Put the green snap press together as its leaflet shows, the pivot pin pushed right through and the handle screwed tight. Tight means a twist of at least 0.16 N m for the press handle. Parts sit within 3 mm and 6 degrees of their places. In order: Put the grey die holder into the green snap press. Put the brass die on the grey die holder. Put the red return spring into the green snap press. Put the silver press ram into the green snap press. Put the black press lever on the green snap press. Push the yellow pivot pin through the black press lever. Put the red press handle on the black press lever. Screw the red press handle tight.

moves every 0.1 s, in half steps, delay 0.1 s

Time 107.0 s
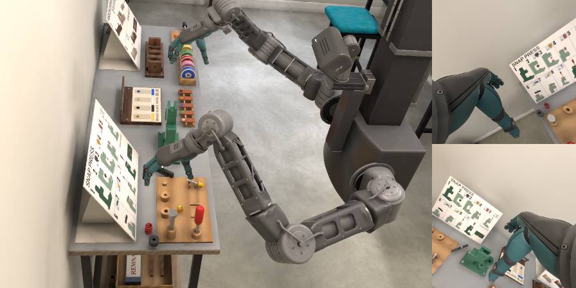C541 R507718610500600500401500489096t515488623i521606624m504606625r487607622e578729665 L499736490500600500599500511096t515512623i521394624m504394625r487393622e579740443

hold
B504500505
B514500518
B527499536
B539498552
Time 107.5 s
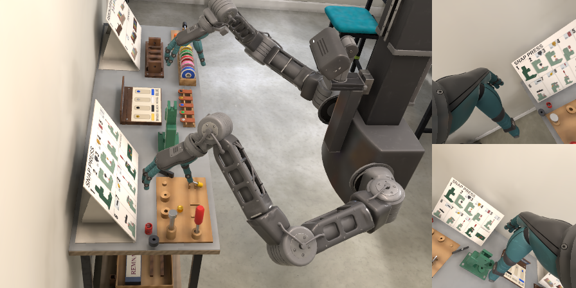C541 R499718603500600500401500484096t515488623i521606624m504606625r487607622e567729660 L498737483500600500599500516096t515512623i521394624m504394625r487393622e579740439

B547497563
B550495567
B549493566
B542491558
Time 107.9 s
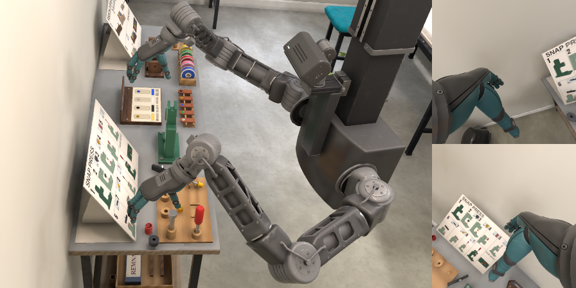C541 R470718571500600500406500465096t515488623i521606624m504606625r487607622e527729641 L491736453500600500594500534096t515512623i521394624m504394625r487393622e580740426

B532491545
B520494528
hold
hold
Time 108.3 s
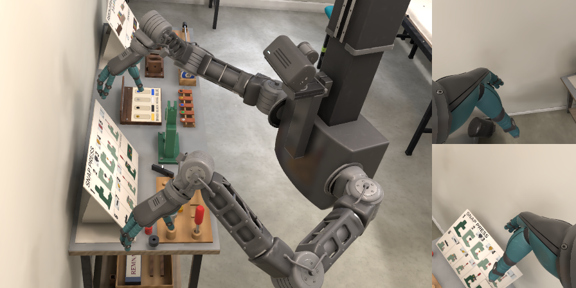C541 R458718556500600500410500457096t515488623i521606624m504606625r487607622e508729630 L490736440500600500590500543096t515512623i521394624m504394625r487393622e581740421

hold
hold
hold
hold
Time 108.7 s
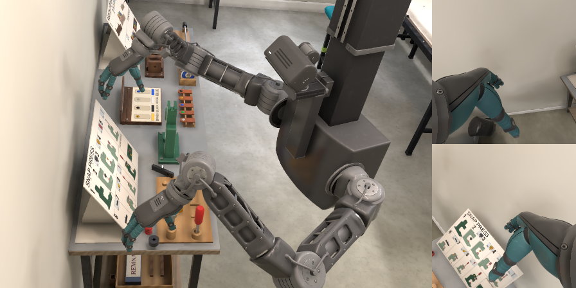C541 R459718556500600500410500457096t515488623i521606624m504606625r487607622e509729631 L491736440500600500591500542096t515512623i521394624m504394625r487393622e582740422

hold
hold
R500496500 L500496500
R500490500e500490500 L500490500e500490500
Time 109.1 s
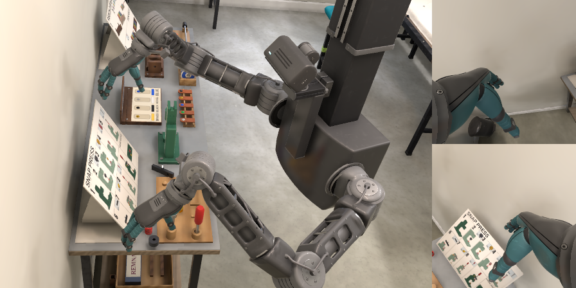C541 R459718557500600500410500457096t515488623i521606624m504606625r487607622e509729631 L491736440500600500591500542096t515512623i521394624m504394625r487393622e581740422

R500482500e500480500 L500482500e500480500
R500472500e501472502 L500472500e500472500
R500466500e499466498 L500466500e500466500
R500456500e499458498 L500456500e498458501
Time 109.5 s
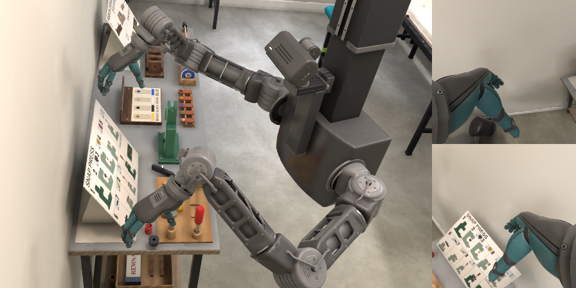C541 R459712557500600500410500457096t515488623i521606624m504606625r487607622e509723631 L491731441500600500591500542096t515512623i521394624m504394625r487393622e581735422

R499450498e499452498 L500448500e498450501
R500444500e499448496 L500446500e498448504
R500450500e499454498 L500452500e498452501
R500454500e500456500 L500454500e500454500
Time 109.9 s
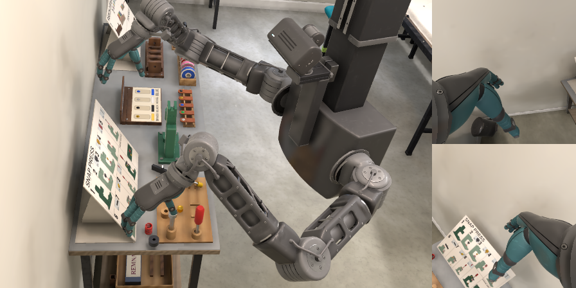C541 R459701557500600500410500457096t515488623i521606624m504606625r487607622e508713630 L491720441500600500591500542096t515512623i521394624m504394625r487393622e581724422

R500456500e500456500 L500456500e500454500
R500456500e500456500 L499456498e500456500
R500456500e500456500 L499456498e500456500
R500454500e500454500 L500454500e500454500
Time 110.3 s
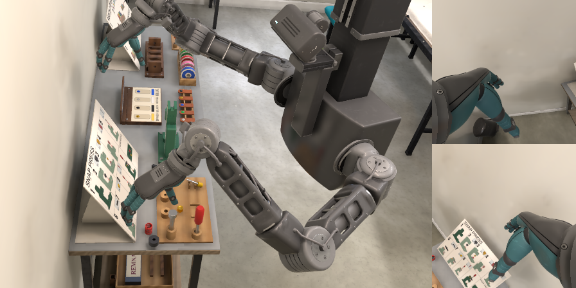C541 R459692557500600500410500457096t515488623i521606624m504606625r487607622e508704630 L491710440500600500591500542096t515512623i521394624m504394625r487393622e581715422

R500454500e500454500 L501452502e500454500
R500458500e501456502 L500456500e500456500
R502460499e501458502 L500460500e500460500
R500460500e500460500 L500462500e500462500
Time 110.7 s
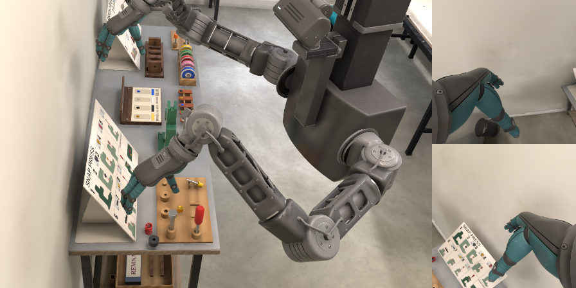C541 R459683556500600500410500457096t515488623i521606624m504606625r487607622e509694630 L491701440500600500591500542096t515512623i521394624m504394625r487393622e581705422

R500460500e500460500 L500460500e500460500
R500462500e500460500 L500460500e500460500
R500462500e500462500 L500462500e500462500
R500462500e500462500 L500464500e500462500
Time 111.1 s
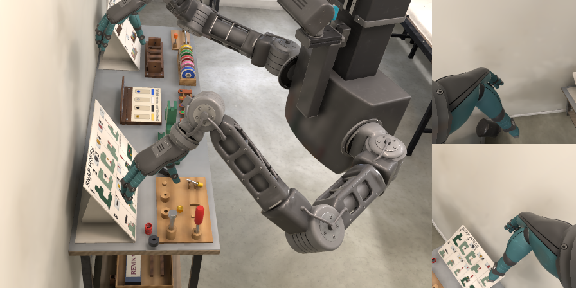C541 R459676556500600500410500457096t515488623i521606624m504606625r487607622e509688630 L491694441500600500591500542096t515512623i521394624m504394625r487393622e581699422

R500458500e499460498 L500460500e500460500
R500458500e500458500 L500456500e500458500
R500460500e500460500 L500460500e500460500
R500462500e500462500 L500462500e500462500
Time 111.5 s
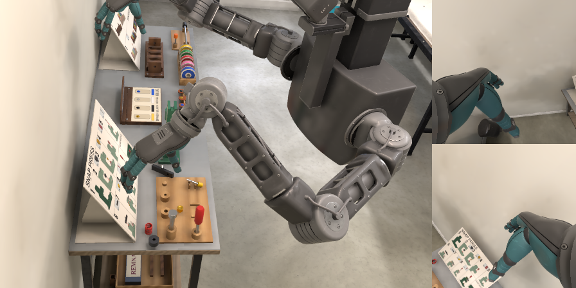C541 R459666557500600500410500457096t515488623i521606624m504606625r487607622e508677630 L491684441500600500591500542096t515512623i521394624m504394625r487393622e581689422

R500462500e500462500 L500462500e500462500
R500462500e500462500 L500462500e500462500
R500462500e500462500 L500462500e500462500
R500462500e500462500 L500464500e500462500
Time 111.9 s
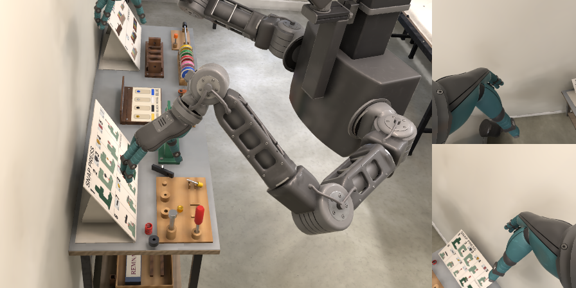C541 R459658557500600500410500457096t515488623i521606624m504606625r487607622e508669630 L491676441500600500591500542096t515512623i521394624m504394625r487393622e581681422

R500462500e500462500 L500462500e500462500
R500462500e500462500 L500462500e500462500
R500466500e501464502 L500466500e500462500
R500474500e501470504 L500474500e502470499
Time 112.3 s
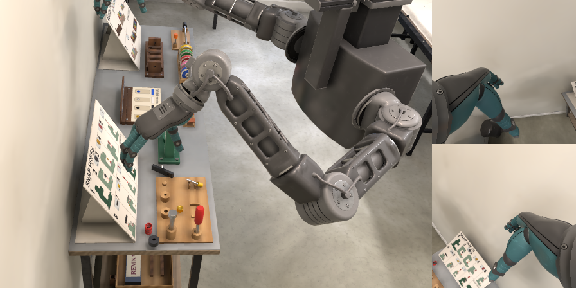C541 R459650556500600500410500457096t515488623i521606624m504606625r487607622e509662630 L491668441500600500591500542096t515512623i521394624m504394625r487393622e581673422

R500484500e502478506 L500484500e503480498
L500492500
hold
hold
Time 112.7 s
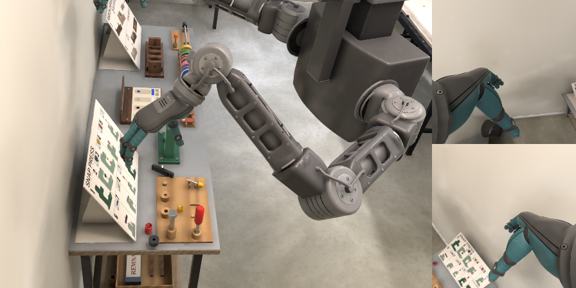C541 R459648556500600500410500457096t515488623i521606624m504606625r487607622e509659631 L491667440500600500591500542096t515512623i521394624m504394625r487393622e582670422

hold
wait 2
Ri499500500m500495500r500499500
Ri497500500m500471496r500482501
Ri495500500m501446477r501452490
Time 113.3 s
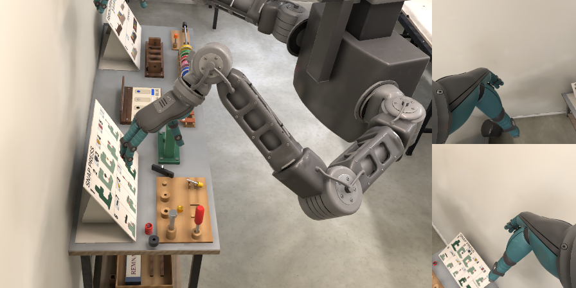C541 R459648556500600500410500457096t515488623i520606624m504598625r487603622e509659631 L491666441500600500591500542096t515512623i521394624m504394625r487393622e581670422

Ri495500500m502446460r502437461
Rm502467455r502454449
Rm501489470
Rm500499488r501497479
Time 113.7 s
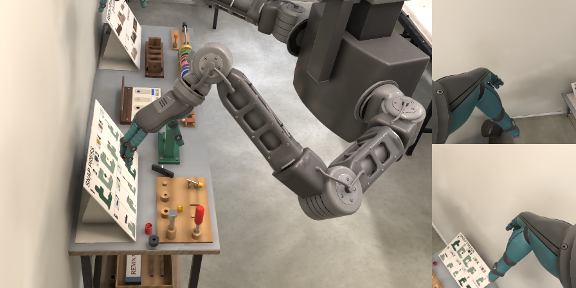C541 R459648556500600500410500457072t515488623i515605624m506544578r490540575e509659631 L491666441500600500591500542096t515512623i521394624m504394625r487393622e581670422

Rm500499496r500500492
Rr500500495
hold
hold
hold
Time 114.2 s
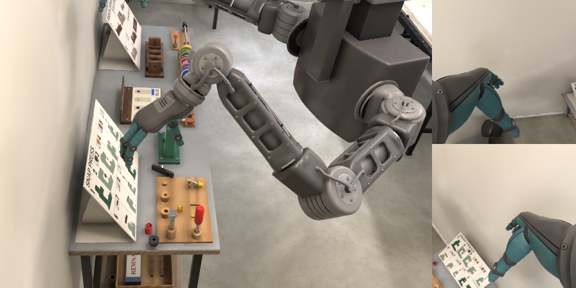C541 R459648556500600500410500457072t515488623i515605624m506543575r490540566e509659631 L491666441500600500591500542096t515512623i521394624m504394625r487393622e581670422

hold
R501502497499500498500
R503506491495500496500
R505510482491502494500
R507516475488502489500e499502498
R510522469483504485500e500504500
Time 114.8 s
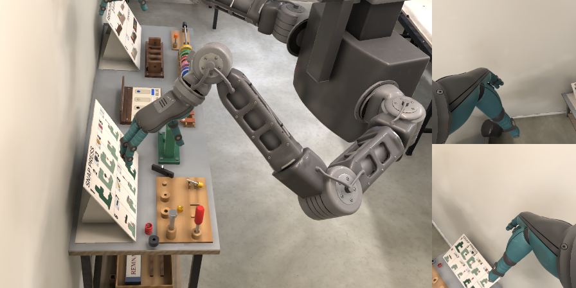C541 R460650553505600494409502458072t515488623i515605624m506543575r490540566e508660630 L491666440500600500591500542096t515512623i521394624m504394625r487393622e581670422

R513526462479506480500e501512504
R517530454476508475500e499514503
R521532446472508471500e499512498
R526538443469512466500e499516498
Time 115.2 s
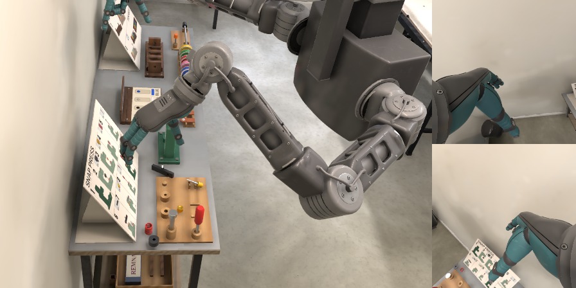C541 R464657543521595477408511461072t515488623i515605624m506543575r490540566e508662631 L491666440500600500591500542096t515512623i521394624m504394625r487393622e582670422

R531534440466514458500e499518498
R535532434464518452500e501520504
R538534435463520443500e499524503
R540528435463524436500e502524506
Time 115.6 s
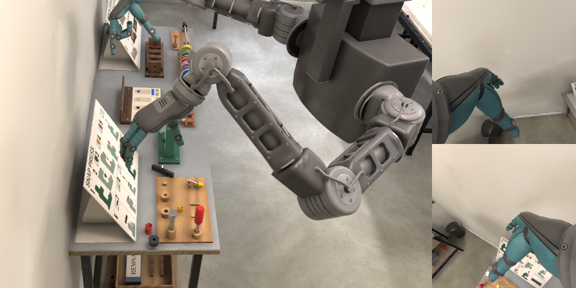C541 R473662528546574451412533467072t515488623i515605624m506543575r490540566e508666631 L491666441500600500591500542096t515512623i521394624m504394625r487393622e581670422

R540526438466528426500e501526502
R537520441469530420500e502526503
R531516442470532414500e503524505
R525516449473536405500e504532502
